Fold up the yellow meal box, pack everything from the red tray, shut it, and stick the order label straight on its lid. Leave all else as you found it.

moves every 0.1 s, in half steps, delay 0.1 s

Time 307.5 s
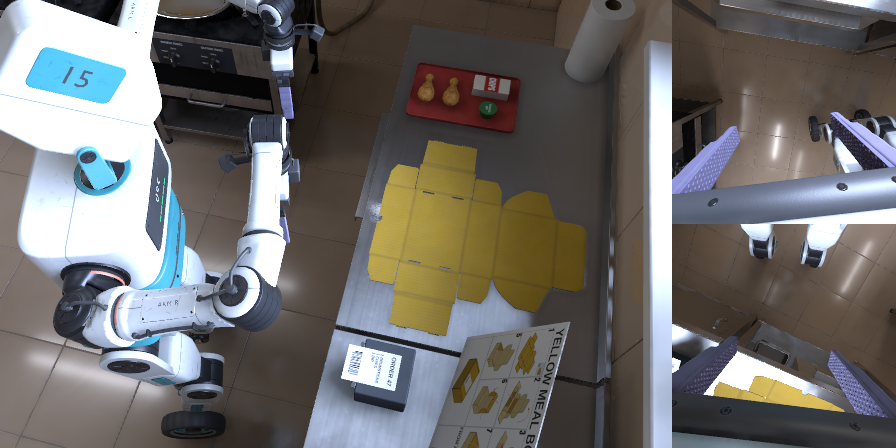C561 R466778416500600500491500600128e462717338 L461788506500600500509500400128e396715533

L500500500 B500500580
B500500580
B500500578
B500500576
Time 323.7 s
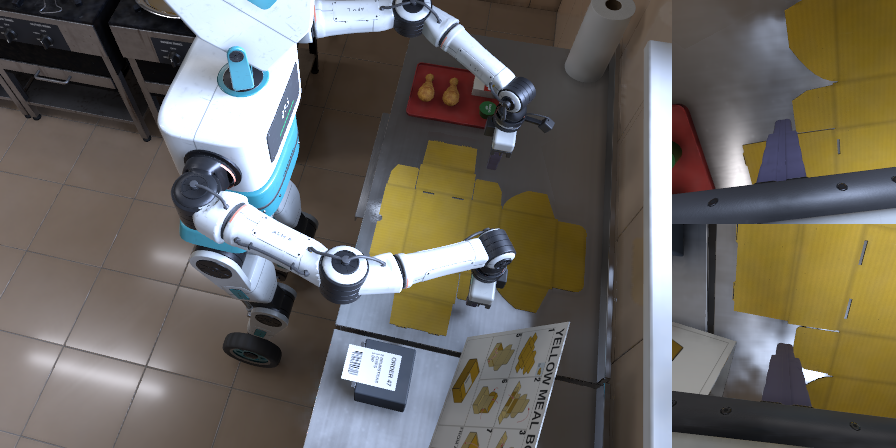C561 R570827381500600500524500597000e498749363 L593827472499600500476500403000e538744520

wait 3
L500500500
hold
hold
R502526501508500500500 L501524496491500502500
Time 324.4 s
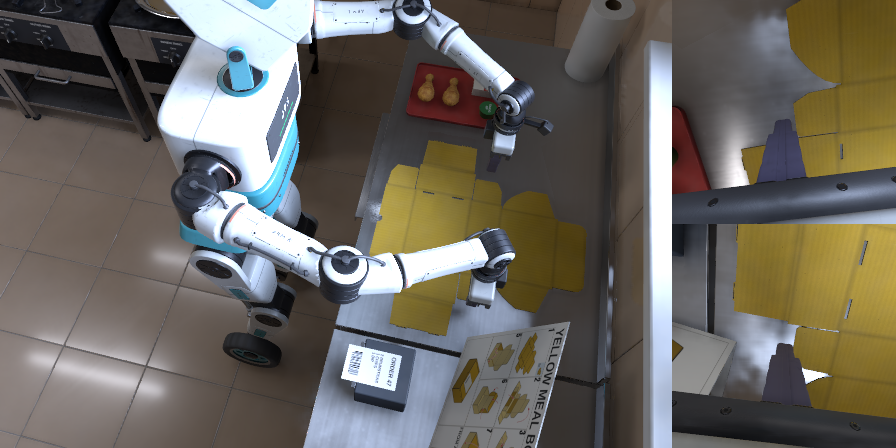C561 R570827381500600500524500597000e498749363 L593827472500600500476500403000e538744521

R504548501515500498500 L500546494484500504500
R504544501 L501544498
R502526501 L501526498
R502512509 L496512491498500499500
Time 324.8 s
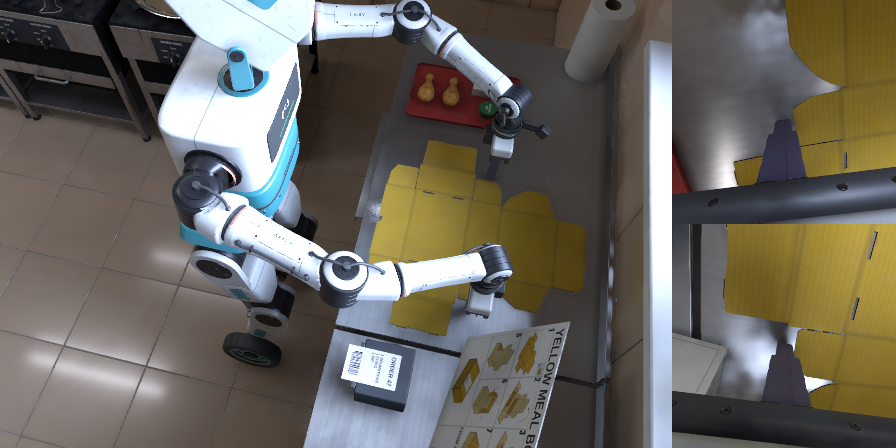C561 R571835381501600507524493597000e498754363 L593835471498600493476493403000e538749522

R503508513 L497504487
R502504515502500501500 L497502487
R503500513 L499498489
R502492509500500500500 L498490493502500501500
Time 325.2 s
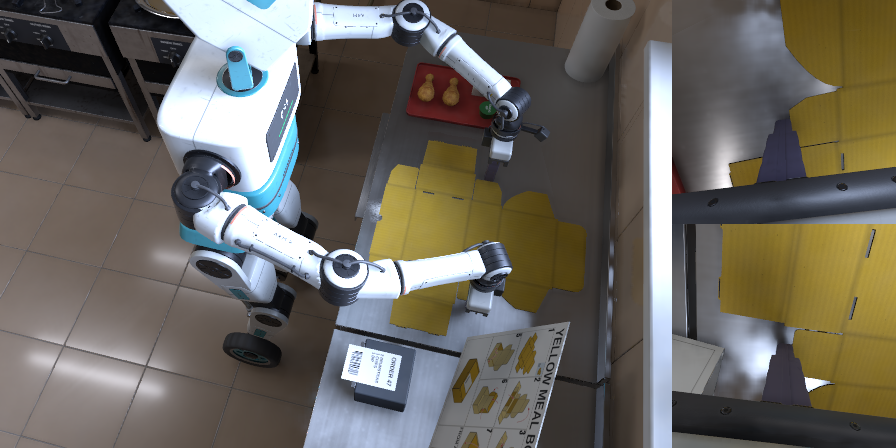C561 R571835382501600506524494597000e498754364 L593835470498600493476493403000e538749521

R502484509498500501500 L498482493504500499500
R501476511496500501500 L497474489505500497500
R503472513496500501500 L497472487505500497500
R504470518496498501500 L496470482504500499500
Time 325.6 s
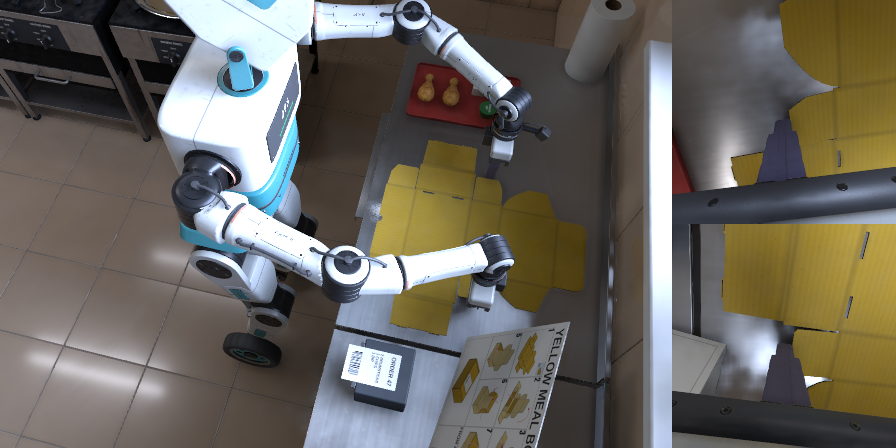C561 R572831383500600502525498597000e499751365 L593830470500600498477498403000e538746519

R505468522496498501500 L493468480504502501500
R506470526 L493470473502502501500
R506474526 L494474476500500500500
R502484509502500501500 L498484493
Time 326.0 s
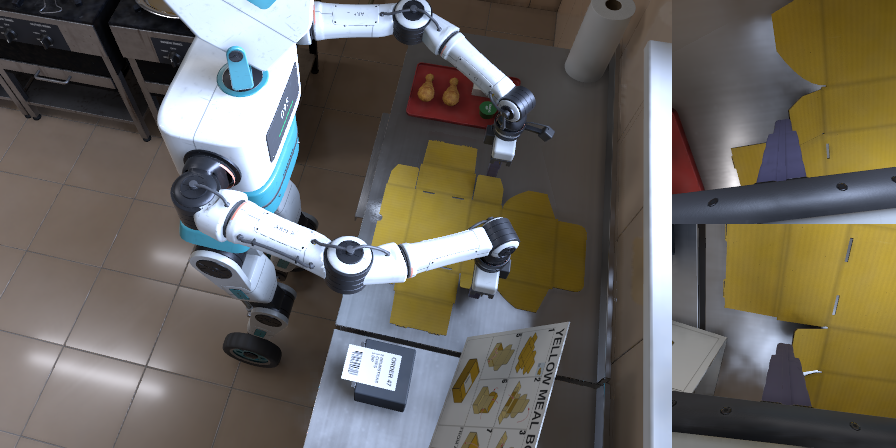C561 R572824386500600499524501597000e501748368 L592824466500600501477501403000e538743516

R495498486 L504496516
R492512469 L508512531
R492524467 L508524531
R495520478 L503520519
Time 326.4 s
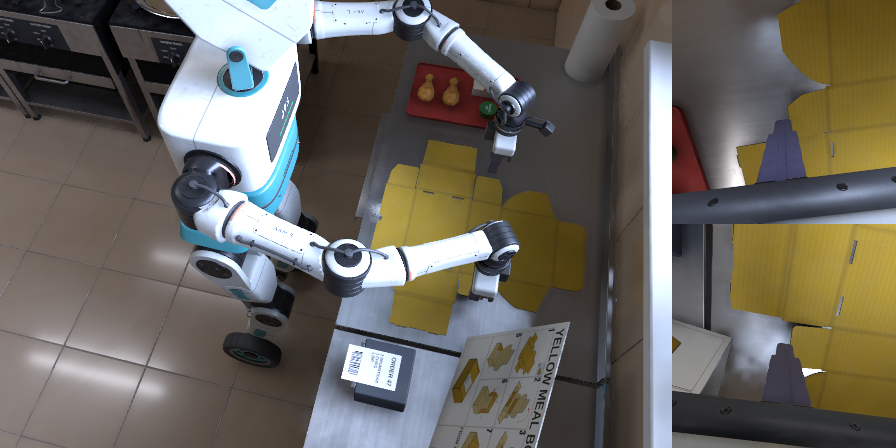C561 R571825382499600500524500597000e499748366 L593825470499600500476500403000e538743519

hold
L500500500
hold
R500506500 L500506500
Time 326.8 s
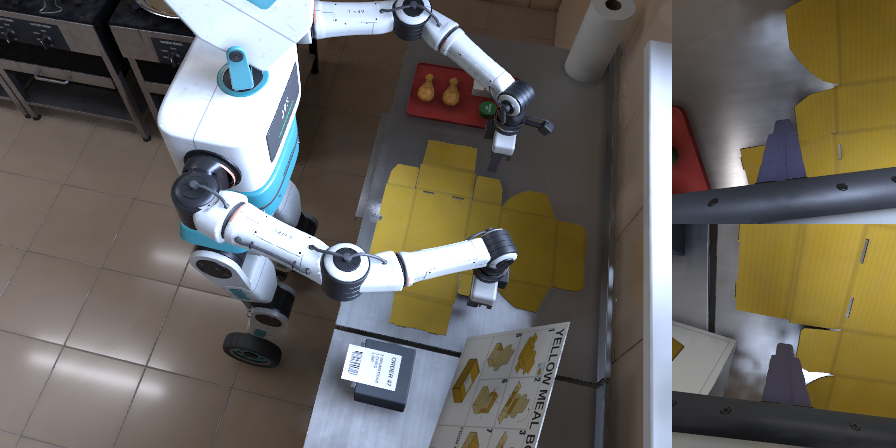C561 R571827380499600500524500597000e499749364 L593827472500600500476500403000e538744520

R499532502 L500532500
R500554506 L501554498e499522487
R505540514 L498540491
R505510520 L496510482
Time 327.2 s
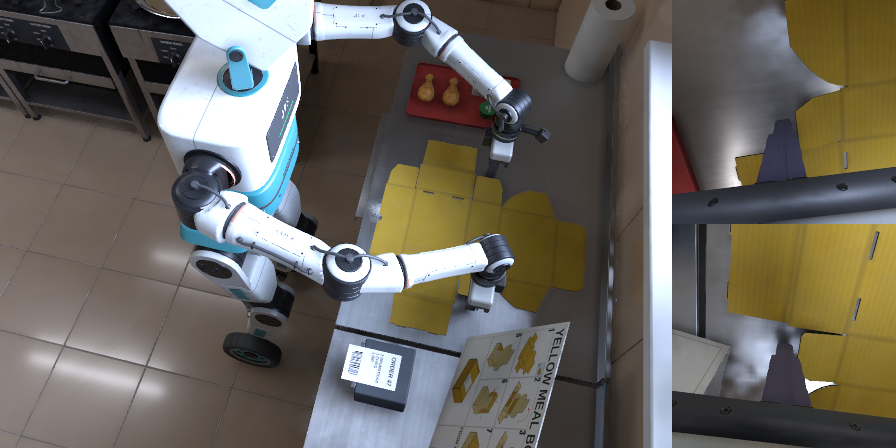C561 R571835381499600500524500597000e499752366 L593835472499600500476500403000e538747519

R504488518501500498500 L496488482498500499500
R505476514505500497500 L495476486496500501500
R505470520513500497500 L495470480487500503500
R507470529518500496500 L493468471481500503500
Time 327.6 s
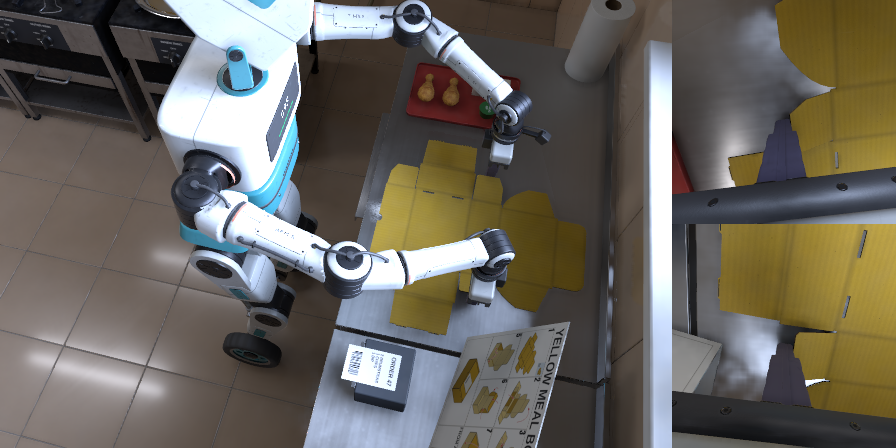C561 R572831385501600504525496597000e499752366 L592831468499600496477496403000e538746519

R513474547524500494500 L488472451476500506500
R518478567527500493500 L482480433473500507500
R520488575518498496500 L480490425482500506500
R519494571 L483492431
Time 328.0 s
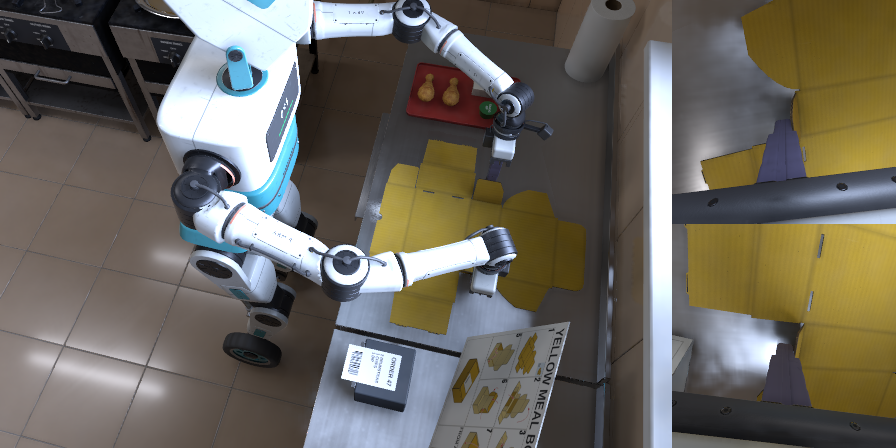C561 R575826397504598519524480595000e500752367 L589826456495598480477480405000e538746519

R516510566498500499500 L484506436502500499500
R514526557494502500500 L486524443507500498500
R510538540491500502500 L490538458509500498500
R507538522491500502500 L494540476507500498500
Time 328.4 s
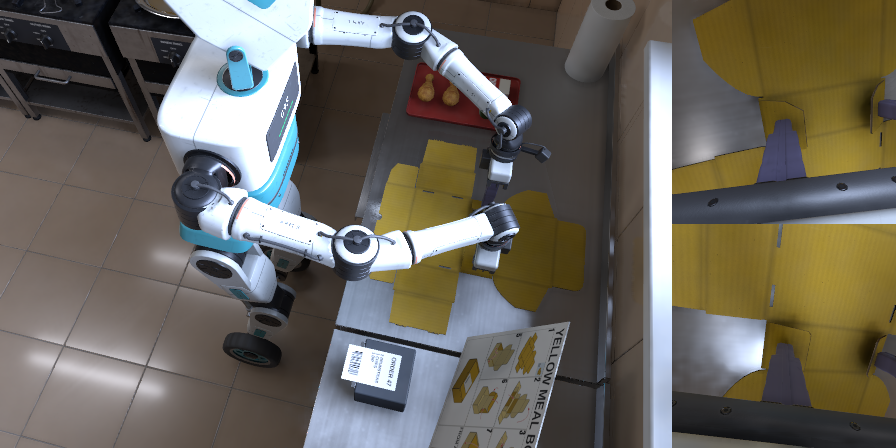C561 R578831409503599515524484596000e504754379 L586830444495599485477484404000e537749506

R504524509 L497524489505500497500
R501500502 L499498498
R501452498 L502450501
R494406492 L500406508
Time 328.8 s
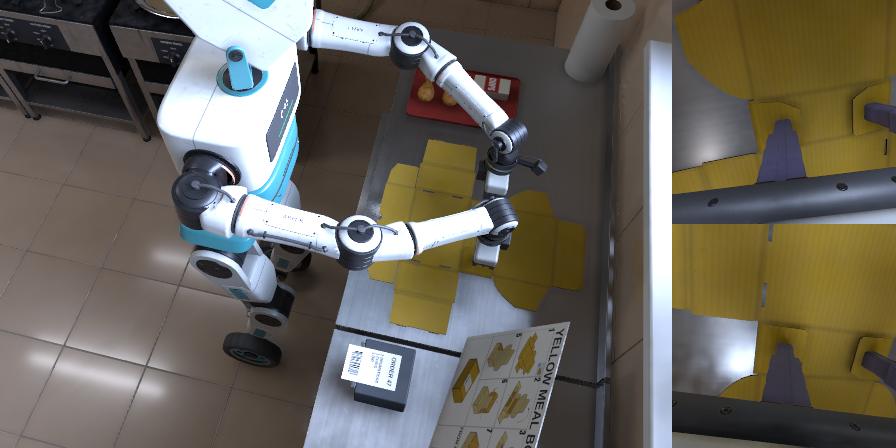C561 R578832411503599513524487596000e505755382 L586831442496599487477487404000e537750503

R466408481496500501500e482440435 L479408534502500499500
R434438468493500502500 L454440558506500500500e503438583
R407470461491500504500 L437472576510500501500e496448594
R391492459491500504500 L424492585511500499500
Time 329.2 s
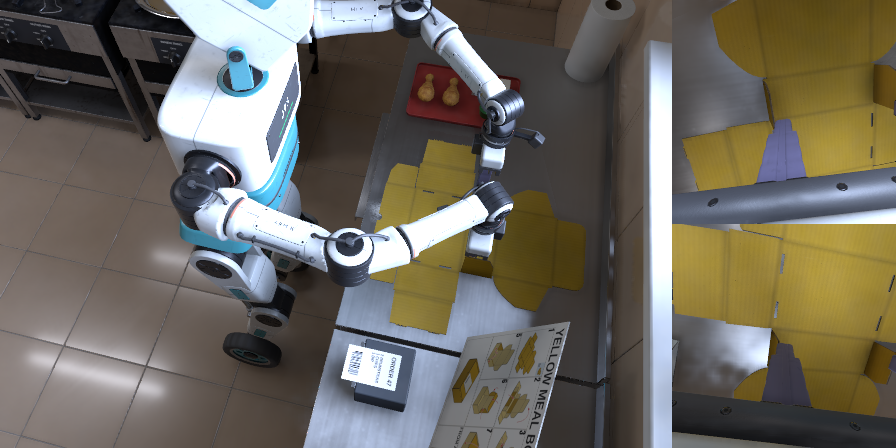C561 R566814404502600508524491597000e498742363 L578814453498600491477491403000e537735521

R382508463493500504500 L413508587509500498500
R378518470495500505500 L407518585508500500500
R379522472495498505500 L406522583508500502500
R381524473495500505500 L408524581508500502500
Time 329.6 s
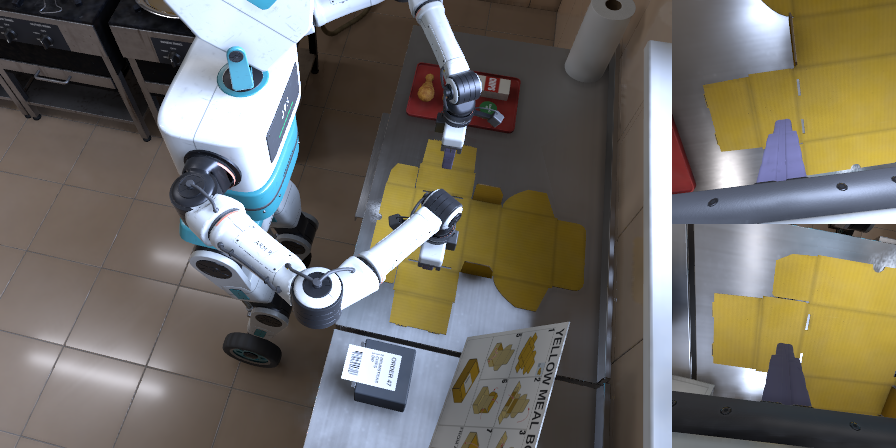C561 R543817398501600504524496597000e487740348 L560816470500600496477496403000e534731538

R390538477495500503500 L415540573506500502500e475504566
R405556483495500503500 L424558561504500501500
R440546491 L451546537504500501500
R478520496 L482520512
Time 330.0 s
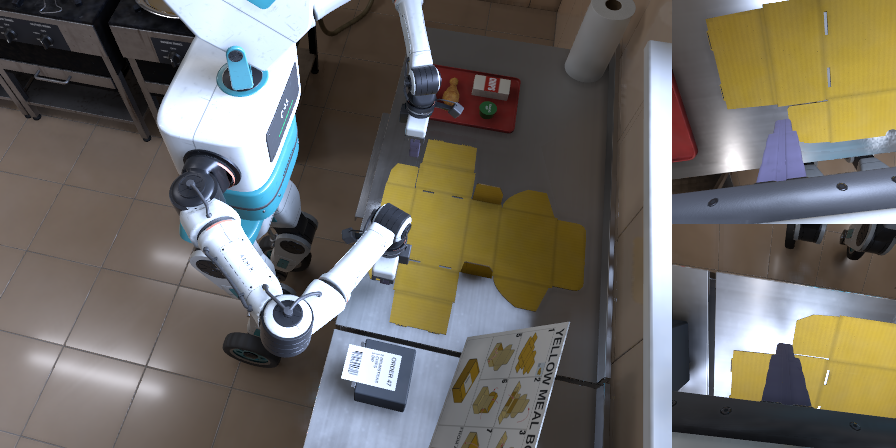C561 R520826393500600500524500597000e475743337 L542826484500600499477499403000e528733553

hold
R500500500 L500500500
R499500502 L499500502
R501520504507500498500 L499520502493500502500
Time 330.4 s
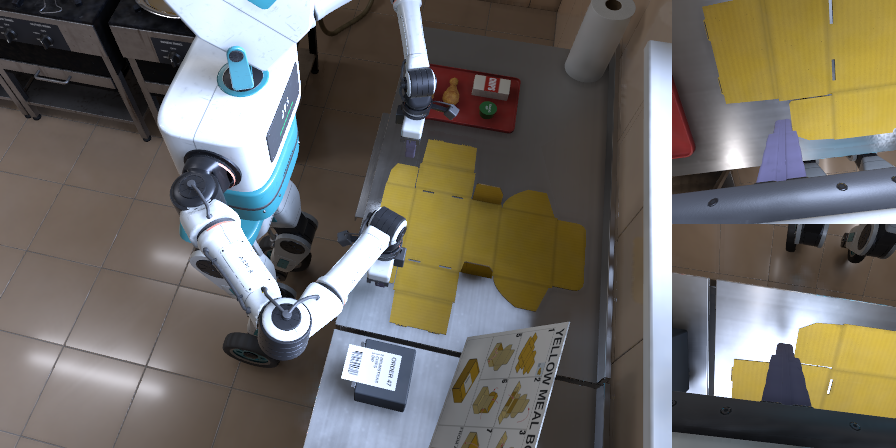C561 R519827393500600500524500597000e473744336 L542827485500600500477500403000e528734554

R500544506516500496500 L498544501484500504500
R501544504 L498546501487500503500
R501530502504500499500e500506500 L500530500
R500516508e507498504 L500516494
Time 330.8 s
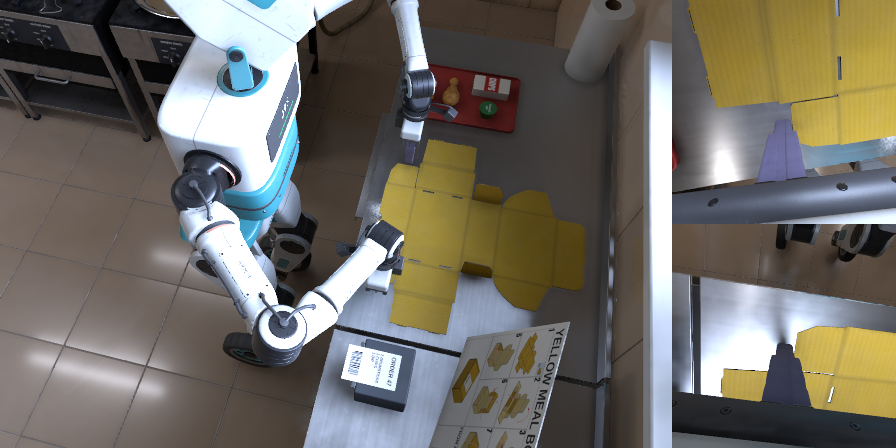C561 R519834394501600507524493597000e471748335 L541834485498600492477492403000e527739558

R503506513e511502507 L497504487
R502504515 L496502484
R503500511 L498498491
R501492511500498500500 L500490494500500500500
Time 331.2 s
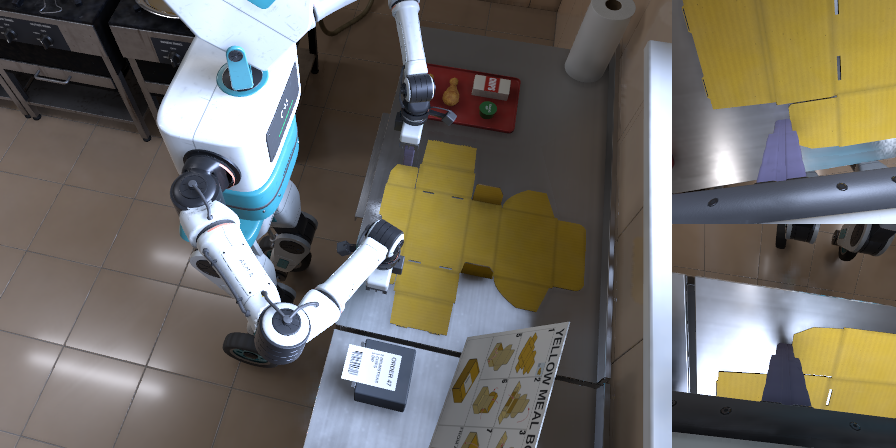C561 R520835395501600506525494597000e472748335 L541835484498600493477493403000e528739556

R503484511500498500500 L500482494502500501500
R503476511498500499500 L499476489504500499500
R503472513496500501500 L495472486504500499500
R504470518496498501500 L494468482504502499500
